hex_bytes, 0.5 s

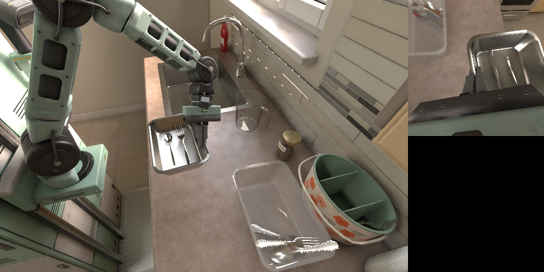R -26 476 406, -3 81 -59, -93 -23 -27, 3. Camera 1551, -3 73 68, 100 4 0

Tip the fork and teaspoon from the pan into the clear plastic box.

CD04907969B48088DFFF0
